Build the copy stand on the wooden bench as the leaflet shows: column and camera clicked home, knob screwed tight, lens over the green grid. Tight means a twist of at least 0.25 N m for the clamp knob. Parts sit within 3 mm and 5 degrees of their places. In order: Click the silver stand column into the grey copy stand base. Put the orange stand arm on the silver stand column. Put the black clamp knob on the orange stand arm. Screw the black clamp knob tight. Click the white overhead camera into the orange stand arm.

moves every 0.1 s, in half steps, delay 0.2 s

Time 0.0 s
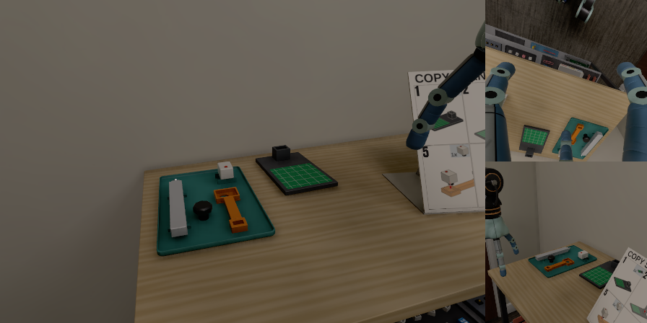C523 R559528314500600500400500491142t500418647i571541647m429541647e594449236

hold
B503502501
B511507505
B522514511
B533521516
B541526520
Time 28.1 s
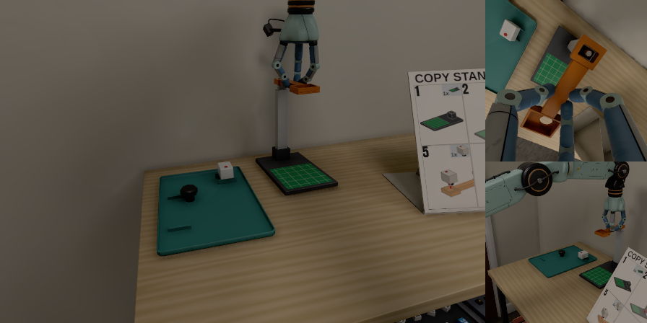C523 R531529441497600505595501533017t500475645i510507643m490507643e544467351

R500508500500502500500
R500508500
R499510497504502501500
R499508497506502502500
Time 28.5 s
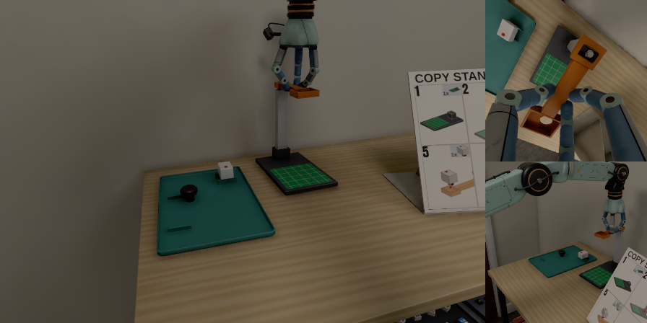C523 R531531441498600505595501532017t500475645i510507643m490507643e544467351

R501502498
R500502500502500501500
R500500500
hold
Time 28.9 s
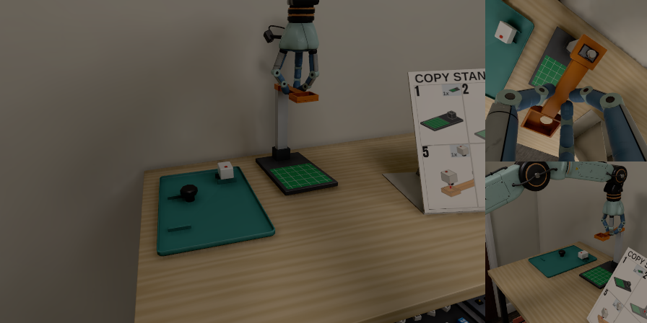C523 R531533441497600508595501531017t500475645i510507643m490507643e544463349

hold
Rt500513495i497495498m503495498
R500498500t500499500i499500500m501500500
Rt500498500i502501500m498501500
Rt500496500i504501500m496501500
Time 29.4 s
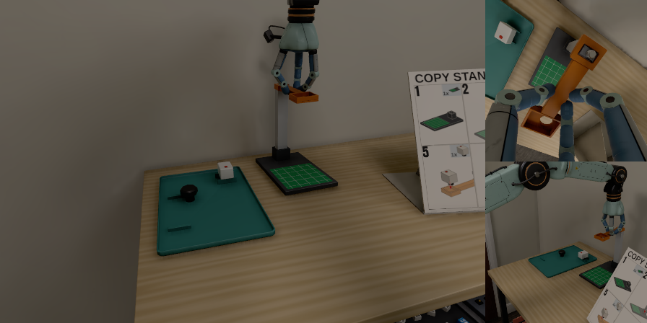C523 R531533441497600508595500531017t500475645i510507643m490507643e544462349

Rt500490500i516507501m485507501
R501496498t500481500i527513502m474513502
R501484498t500487501i523511503m478511503
R499472496500498500500t500496501i513507502m487507502
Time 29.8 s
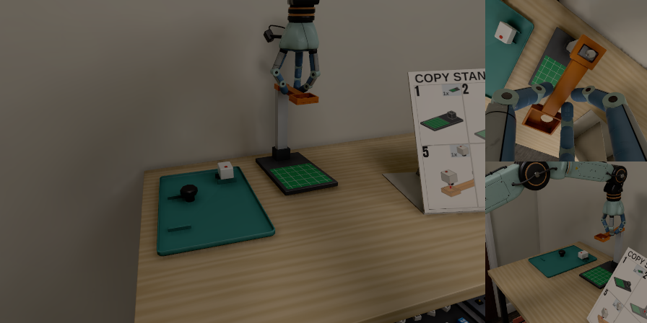C523 R531532441497600508595500531028t500470646i514510644m485510644e544462349

R487460483499484497500i504502501
R470456469497466495500t500502500
R450474459497446491500
R436502452494432487500
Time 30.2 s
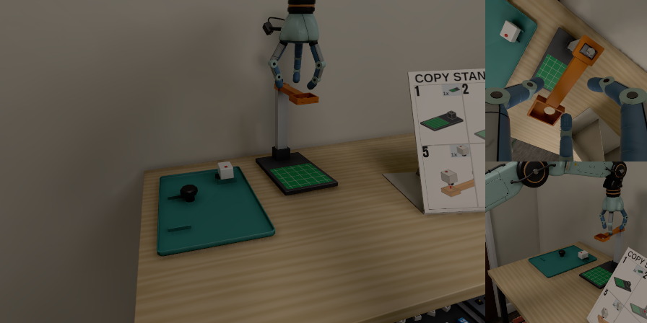C523 R530527439497600508593500536066t500458647i536521647m465521646e543459348

R432522451491426489500
R431530453491426489500
R432534457493426489500
R431538459492428491500
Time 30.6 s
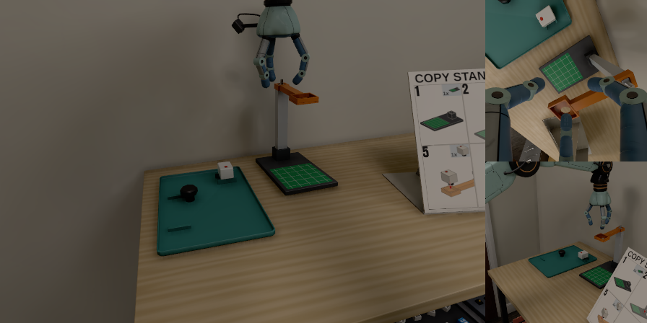C523 R517526429502600503566496575066t500459647i536521647m465521647e536452343

R429542460490426491500
R429542460488426490500
R430544463488428490500
R429546465488426490500
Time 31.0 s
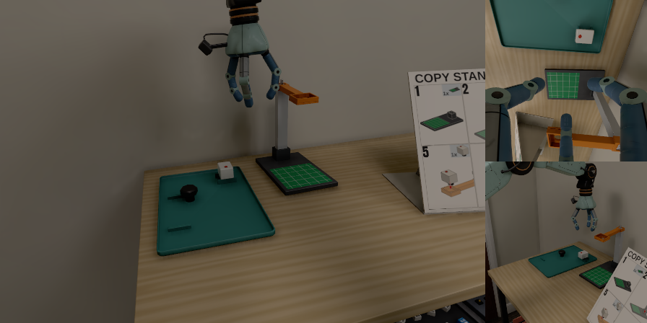C523 R502534420509600500514498599066t500459647i536521647m465521647e527453340

R430548469488426492500
R431550472488426492500
R431552472486428491500
R431554474486426491500
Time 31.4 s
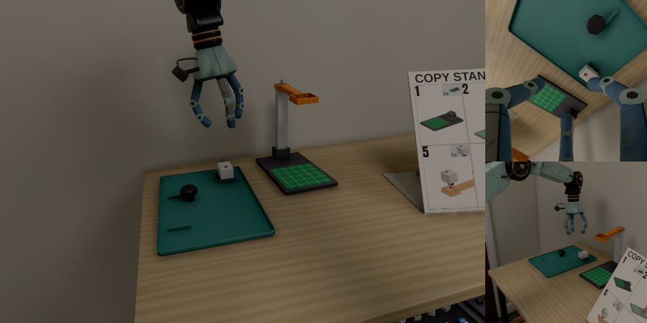C523 R485545411517598498453510588066t500459647i536521647m465521647e514462339

R432556476486426491500
R437558480485430489500
R440562483484434491500
R452562487488442492500
